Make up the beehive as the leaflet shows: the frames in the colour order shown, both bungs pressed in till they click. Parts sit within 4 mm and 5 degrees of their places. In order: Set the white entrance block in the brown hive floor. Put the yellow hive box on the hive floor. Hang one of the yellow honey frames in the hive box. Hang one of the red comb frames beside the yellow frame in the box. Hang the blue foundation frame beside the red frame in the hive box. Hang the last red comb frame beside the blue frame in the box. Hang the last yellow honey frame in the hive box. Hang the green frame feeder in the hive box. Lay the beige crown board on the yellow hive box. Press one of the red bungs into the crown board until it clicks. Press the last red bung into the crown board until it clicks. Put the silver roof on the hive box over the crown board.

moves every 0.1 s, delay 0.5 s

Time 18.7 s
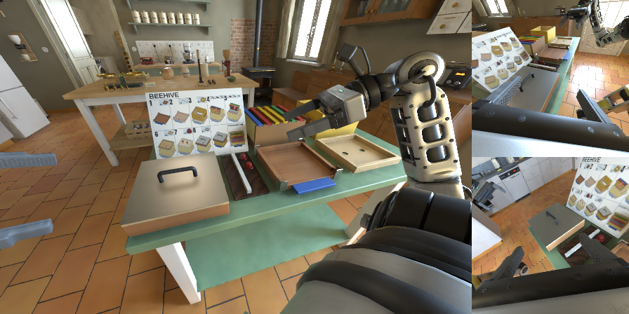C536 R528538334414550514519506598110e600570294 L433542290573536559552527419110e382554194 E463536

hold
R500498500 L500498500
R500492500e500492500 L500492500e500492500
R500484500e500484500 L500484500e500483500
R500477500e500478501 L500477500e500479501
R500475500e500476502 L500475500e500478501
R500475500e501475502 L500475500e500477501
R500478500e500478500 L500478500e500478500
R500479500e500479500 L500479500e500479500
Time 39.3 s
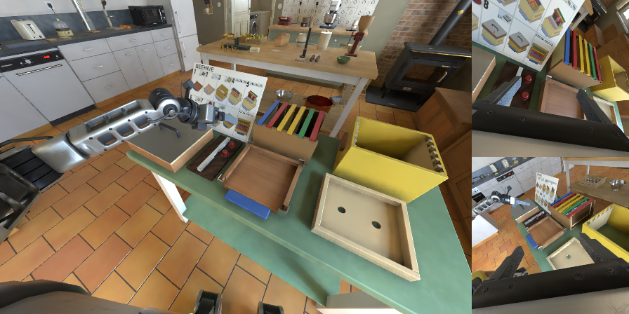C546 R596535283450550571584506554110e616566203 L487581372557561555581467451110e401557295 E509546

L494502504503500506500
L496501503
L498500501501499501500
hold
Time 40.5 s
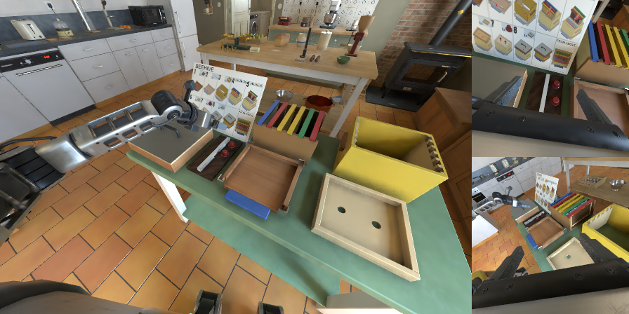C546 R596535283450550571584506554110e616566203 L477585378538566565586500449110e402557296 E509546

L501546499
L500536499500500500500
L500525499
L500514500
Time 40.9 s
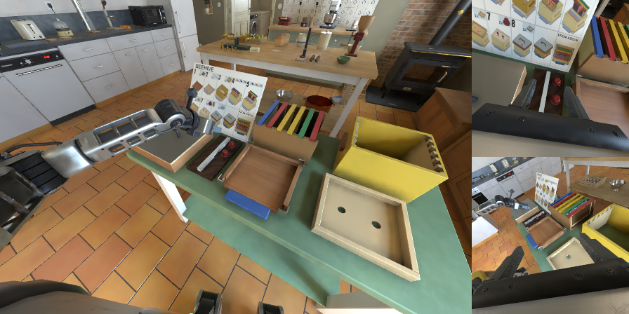C546 R596535283450550571584506554110e616566203 L477593378538566565586500449056e402560295 E509546

L500505500
L500501500
hold
hold
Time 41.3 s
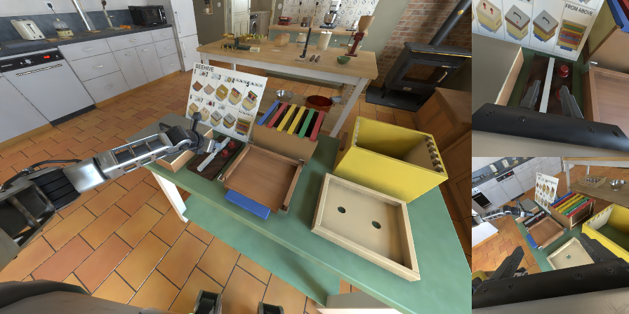C546 R596535283450550571584506554110e616566203 L478612378538566565586500449040e405568292 E509546

L500504501
L499510502
L498515502
L499517501
L500513500
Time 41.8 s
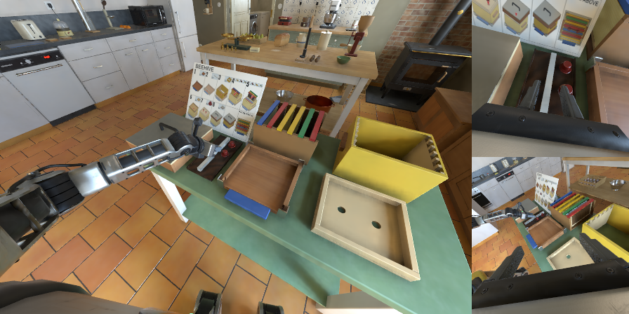C546 R596535283450550571584506554110e616566203 L478616378538566565586500449040e406570291 E509546

hold
hold
L500500500499500500460
hold
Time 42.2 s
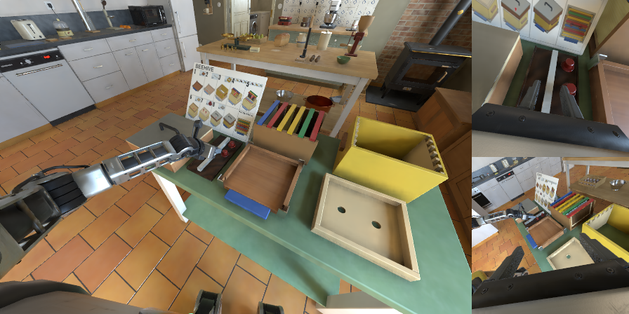C546 R596535283450550571584506554110e616566203 L477620378538566565586500449040e407571291 E509546

hold
hold
hold
L499493500
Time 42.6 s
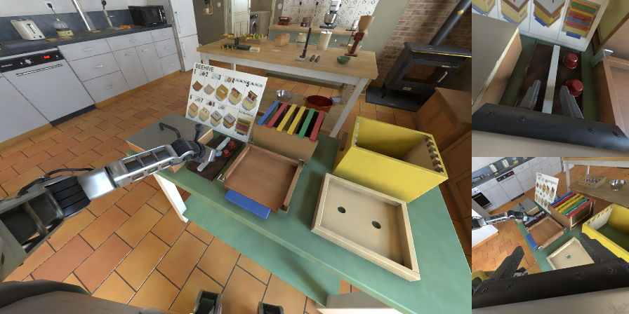C546 R596535283450550571584506554110e616566203 L477623378538566565586500449040e408572291 E509546

L499483500500501500500e492489503
L498474499499506499500
L496472498498513499500
L497474493497518500500
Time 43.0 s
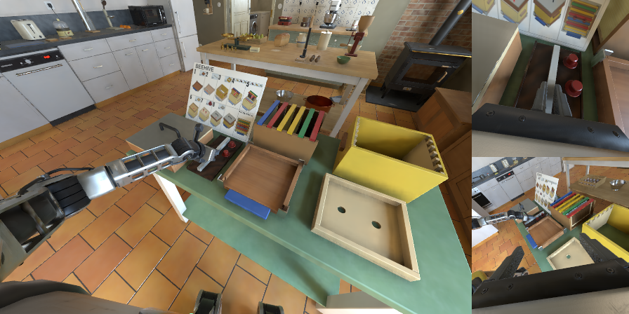C546 R596535283450550571584506554110e616566203 L477623378538566565586500449014e408572291 E509546

L501475487497519500500
L507480481497518499500
L514487477497518499500
L519492474497518499500
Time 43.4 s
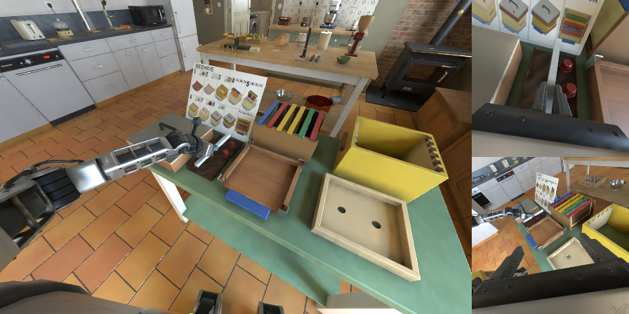C546 R596535283450550571584506554110e616566203 L476615378543567561583498444014e405567292 E509546

L520495474497518499500
L521498474497518499500
L521500474497518499500
L521500474497519500500
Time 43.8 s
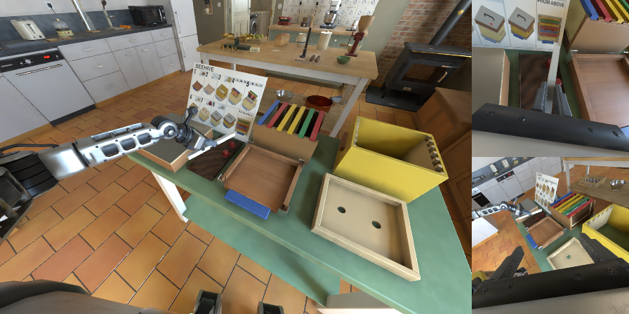C546 R596534283450550571584506554110e616566203 L478606371558569545565495424014e399558293 E509546

L521500474497519500500
L521501474497518499500
L520501474497517499500
L520501474497518500500
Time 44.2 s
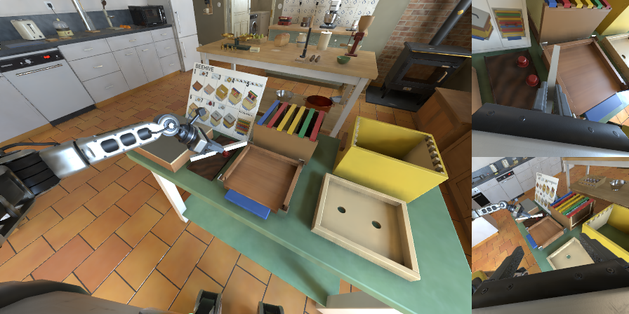C546 R596534283450550571584506554110e616566203 L487604360568569524542491409014e400558294 E509546

L520501475497518500500
L520502475497518500500
L519502474497518499500
L518503475497518499500
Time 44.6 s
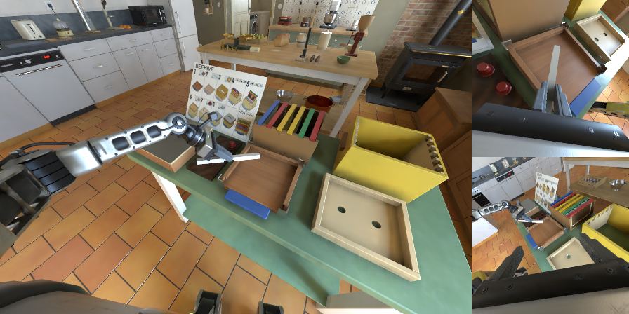C546 R596534283450550571584506554110e616566203 L495604350572569504518487402014e405560296 E509546

L518503475497518500500
L517505476497517500500
L515509477497517500500
L510512483498514500500
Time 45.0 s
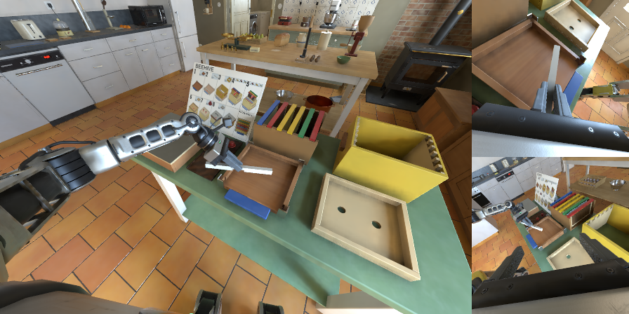C546 R596534283450550571584506554110e616566203 L505605337570569479488482402014e412562300 E509546

L505513491499508500500
L501511497499504500500
hold
L500501500
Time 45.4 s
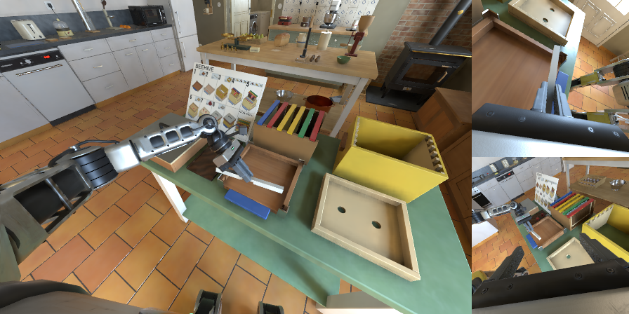C546 R596535283450550571584506554110e616566203 L512607326562567458462478410014e421564303 E509546

hold
hold
L500502500501500500500
L500506500
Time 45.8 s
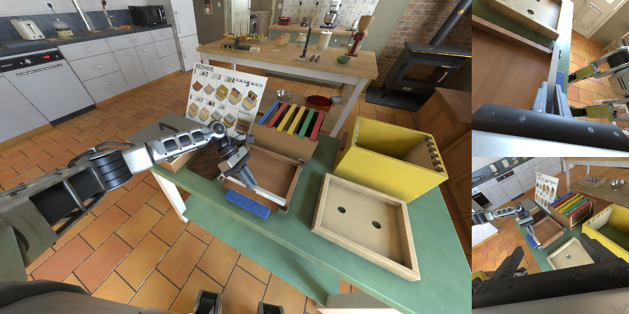C546 R596534283450550571584506554110e616566203 L514612323556566449451477416014e428566304 E509546

L500508500501499500500
L501509500
L501506500
L502503499
hold
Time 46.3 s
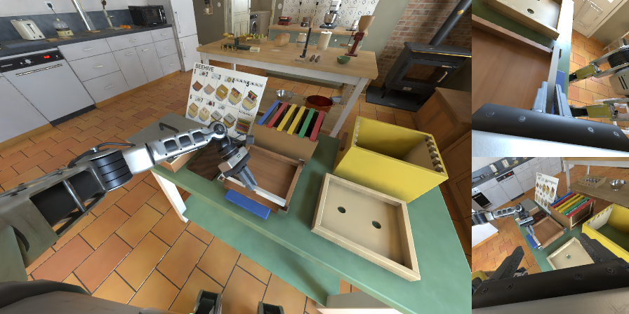C546 R596534283450550571584506554110e616566203 L514612323556566450452477416014e429566304 E509546

L501502499499500499500
L500502500499500498500
L500502500499500498500
L500501501
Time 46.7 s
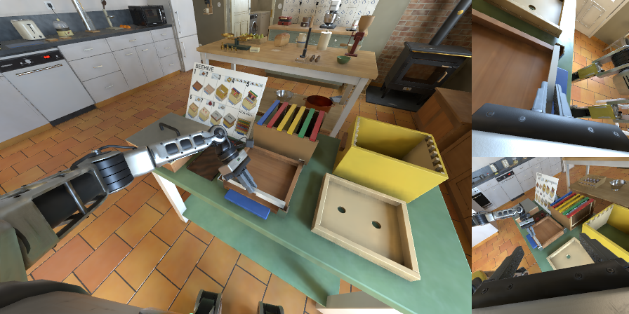C546 R596534283450550571584506554110e616566203 L515615323557566451452478415014e429567304 E509546

L501501502
L501501502501500499500
L500501501504499498500
L500503501508499496500
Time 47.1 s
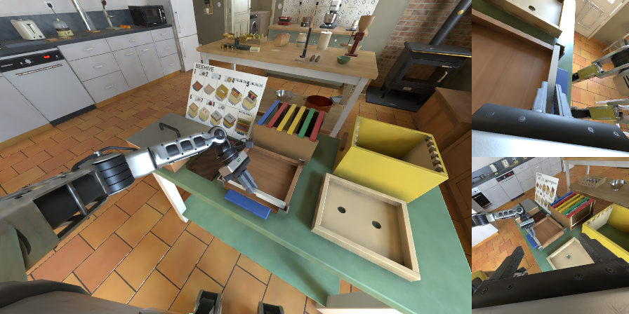C546 R596534283450550571584506554110e616566203 L515616322558565450452478415014e429568303 E509546

L499506500511499494500
L499508499511499493500
L499508499509500494500
L499505499506500497500
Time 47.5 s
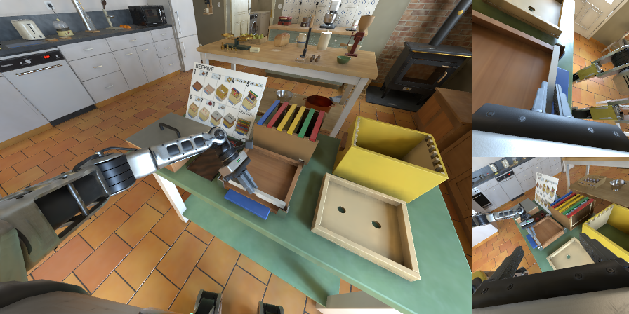C546 R596534283450550571584506554110e616566203 L515617323558565450451479415014e430568303 E509546

L500502500
hold
hold
R500502501 L500500500500500500516
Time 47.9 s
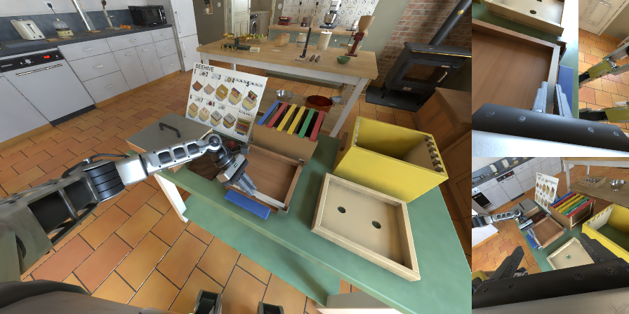C546 R596534283450550571584506554110e616566203 L515619322564566461451496413014e424570300 E509546

R501510505
R503519511500500500491 L500498500
R505530517 L499489500
R506538522500500500482 L497477502
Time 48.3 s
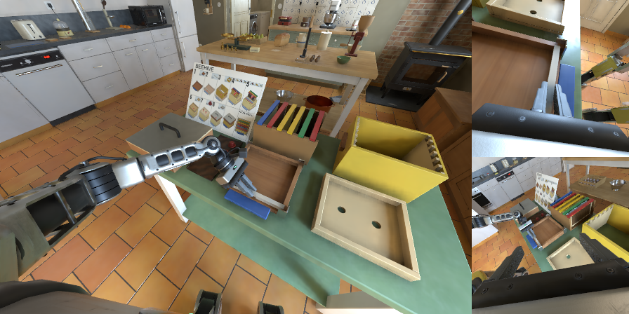C546 R596534283450550571584506554110e616566203 L515620322565566463451500413014e422571299 E509546

R507541525 L491468508500498499500
R508542526500500499483 L482465516500495499500
R508542527498497497500 L474465523499492498500
R508541528495494494484 L469467527499489497500
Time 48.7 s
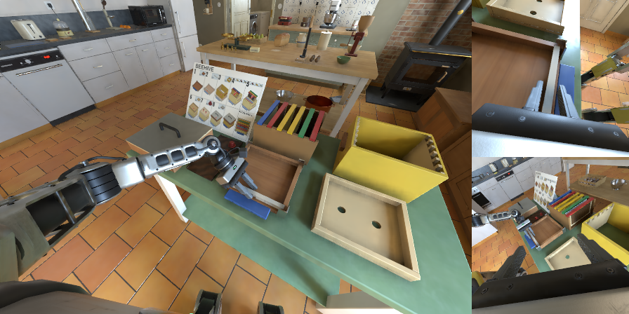C546 R597540286450550571584506555101e615568203 L515619322565566463451500413030e422571299 E509546

R510539530493492492500 L466470529499488497500
R511536530493490490492 L465472530499489497500
R512529529493491490500 L468476528499490497500
R513523527494492492500 L472480524499490498500
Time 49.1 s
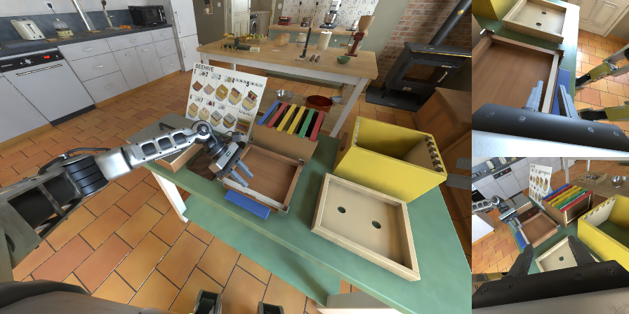C546 R600559297450551570583505556067e611573202 L509605327568565467455501411030e417566300 E509546

R515518525494493492500 L474482522499491498500
R517512524495494492500 L475483521499492498500
R518507524495494493500e498502541 L476484520500493498500e491489498
R517505524495493494500e493506544 L477484519500493498500
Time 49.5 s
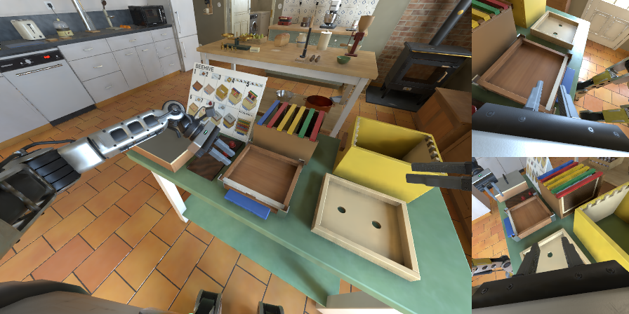C546 R604575310448563557575502566043e618566210 L494592340576562479472501404030e406560297 E509546

R520502526495492493500e491500549 L473481523499491498500
R524497527494492491500 L467477527499489498500
R522496523494493492500 L467477528500489498500
R518498517496494494500 L470478525500490498500
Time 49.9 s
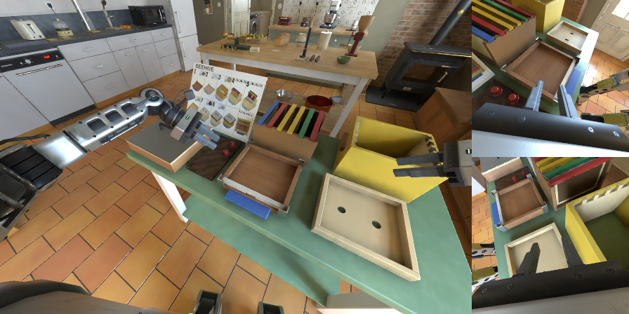C546 R610583321450574546567500574043e624557224 L483584349580559488485501401030e401556295 E509546

R512504510497496496500 L477483519499493498500
R506509504498498497500 L484488513499496499500
R502509501 L493494507500498500500
L498497502
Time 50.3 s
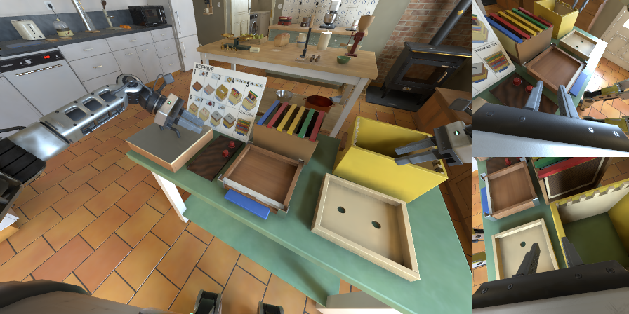C546 R619583332454582533558500582043e620557246 L470576360582557499499500400030e397552294 E509546

hold
hold
R500505500
R500512500501501500500
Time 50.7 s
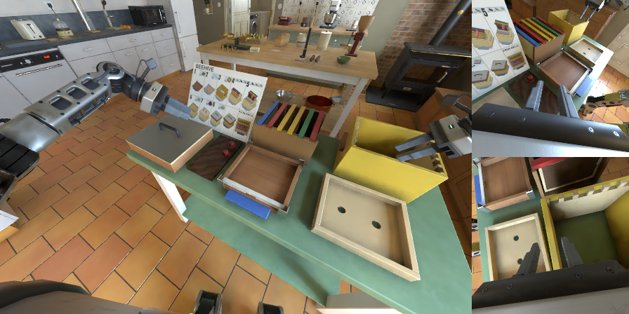C546 R624585336456586527553501585043e617553257 L461569368583555506508499400030e396548295 E509546

R500517500
R501519500
R500520500
R500520500
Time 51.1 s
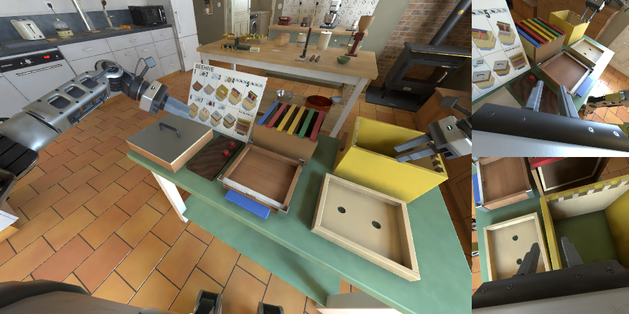C546 R624586336457586527553500585043e617553257 L461569368583555507508500400030e396548295 E509546

R500520499
R499517500
R499510500
hold
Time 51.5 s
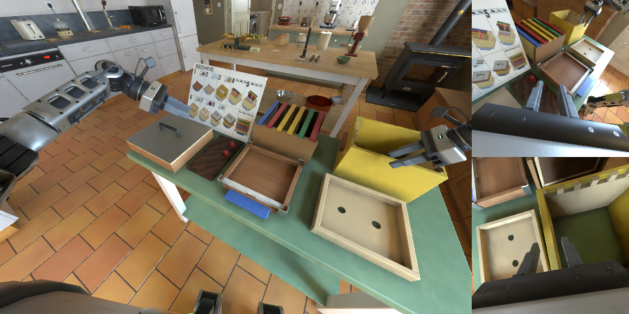C546 R624594336457586528554500584043e617556256 L461569368583555507508500400030e396548295 E509546

hold
R501499500500500500460
R500500500500500500460
R500500500500500500460
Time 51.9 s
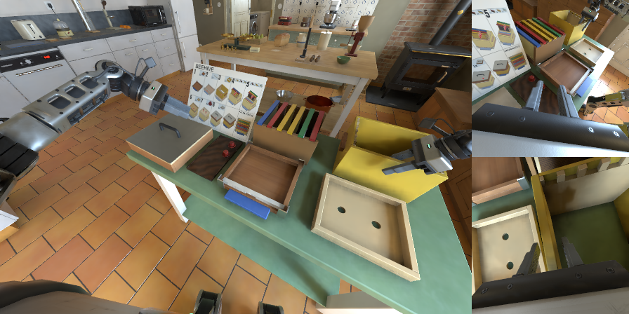C546 R624601336457586528554500584043e616558255 L461569368583555507508500400030e396548295 E509546

R500500500500500500486
hold
hold
R500499500
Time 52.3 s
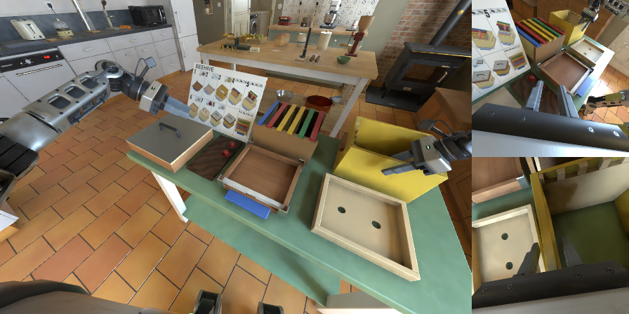C546 R624601335457586528554500584026e616558255 L461569368583555507508500400030e396548295 E509546

R500491500
R498480499
R493465496
R486456494
R479452488
R473455484e510498479
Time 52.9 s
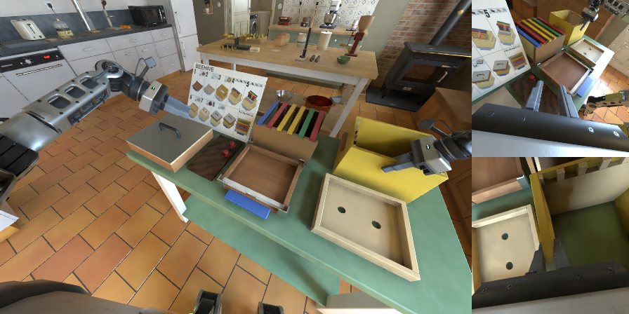C546 R624601335456586528554500584015e615558255 L461569368583555507508500400030e396548295 E509546

R468458482503499499500
R464462481
R461465481
R459468481502498499500
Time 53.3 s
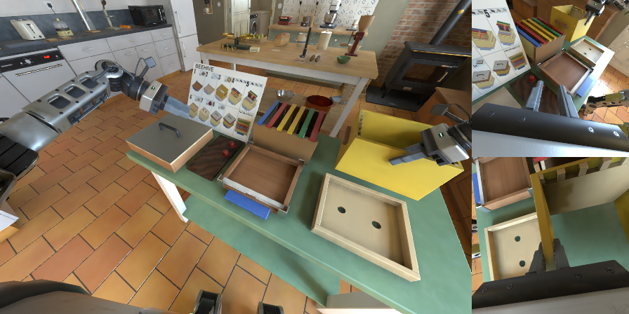C546 R619588332456586526555502584015e618556253 L461569368583555507508500400030e396548295 E509546

R457471481
R456474483
R454477484503499498500
R451480485
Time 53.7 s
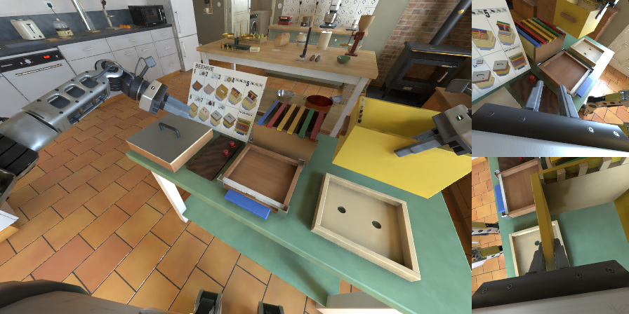C546 R604571324456586526555503584015e621554245 L461568368583555507508500400030e396548295 E509546

R449485487503498499500
R448489490e495497516
R447493493e492497521
R447497495503499499500
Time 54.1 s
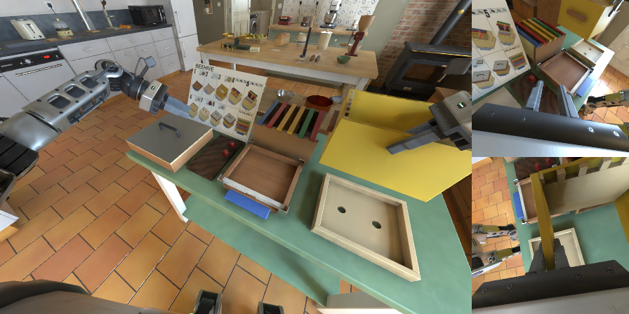C546 R585561316456587524554504584015e623552243 L461568368583555507508500400030e396548295 E509546

R446502499
R447507502503498499500
R449512505
R452516508502499499500
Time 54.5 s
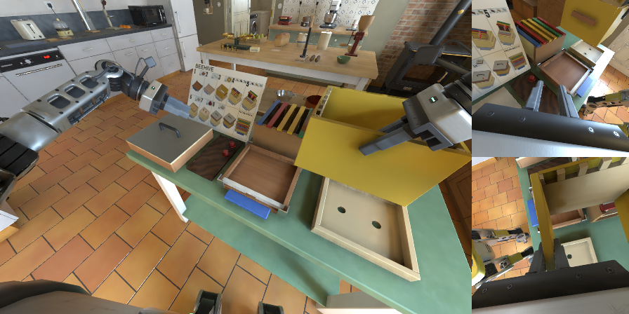C546 R563556310457587523553504585015e621552250 L461569368583555507508500400030e396548295 E509546

R454520512502499499500
R457523516
R463525518503499499500
R469525518
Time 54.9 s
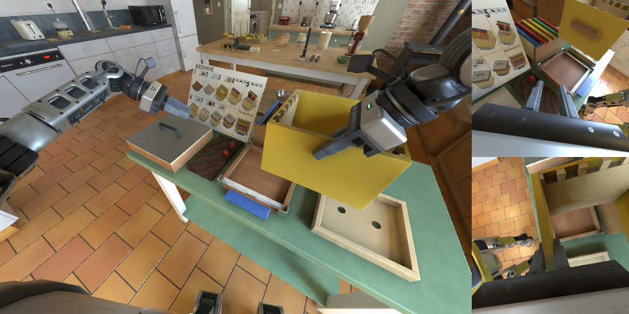C546 R540559310457587522552504586015e612554263 L461569368583555507508500400030e396548295 E509546

R477523516
R484520514503500498500
R492516509
R497511505
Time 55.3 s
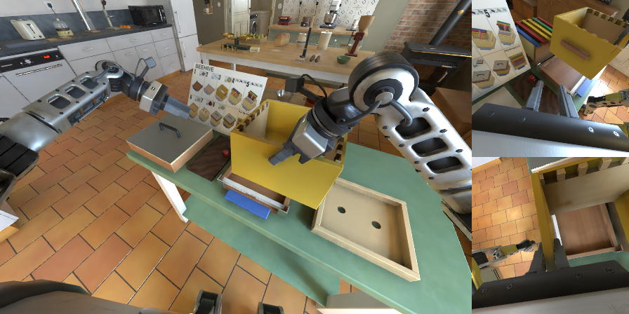C546 R520570315456587521551505586015e599560275 L461569368583555507508500400030e396548295 E509546

R500505502
hold
hold
R501497500504500498500
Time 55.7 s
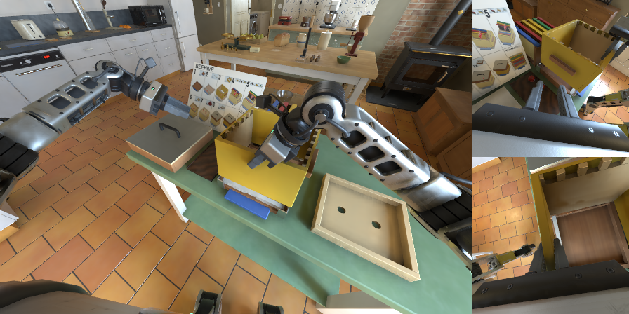C546 R510580322456587520550505586015e591564279 L461569368583555507508500400030e396548295 E509546

hold
R501497500504500498500
hold
R501497501504500498500
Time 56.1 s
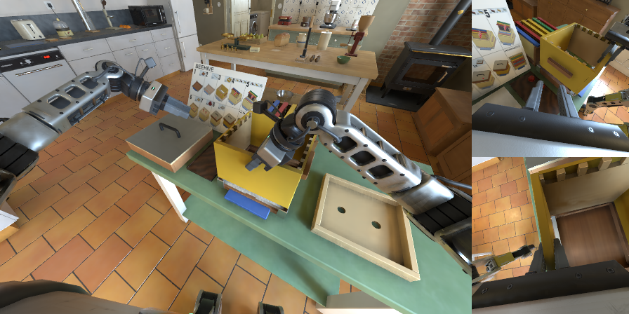C546 R509583322456587520550505586015e590566278 L461569368583555507508500400030e396548295 E509546

hold
hold
R501498500503500498500
hold
